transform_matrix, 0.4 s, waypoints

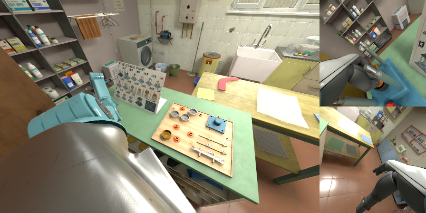R 371 -450 1142, 0 0 -100, 97 -24 0, 96, tips 15 -12 123, 21 106 124, 4 106 125. L 105 831 944, 0 0 -100, 39 -92 0, 13, tips 15 -33 124, 24 -61 125, 7 -61 125. Base. Head 53 45. Camera 89 65 1459, 43 57 -70, 80 -60 0
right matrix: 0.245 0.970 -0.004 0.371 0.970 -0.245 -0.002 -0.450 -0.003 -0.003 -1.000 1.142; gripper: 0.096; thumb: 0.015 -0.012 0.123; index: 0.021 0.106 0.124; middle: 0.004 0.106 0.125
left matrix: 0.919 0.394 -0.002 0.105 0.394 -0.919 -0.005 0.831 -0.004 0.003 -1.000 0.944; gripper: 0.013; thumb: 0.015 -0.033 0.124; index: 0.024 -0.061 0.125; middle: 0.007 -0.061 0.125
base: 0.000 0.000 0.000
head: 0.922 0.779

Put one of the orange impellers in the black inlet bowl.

left matrix: 0.921 0.391 0.001 0.105 0.391 -0.921 -0.005 0.831 -0.001 0.005 -1.000 0.936; gripper: 0.000; thumb: 0.016 -0.044 0.121; index: 0.023 -0.055 0.123; middle: 0.006 -0.055 0.123
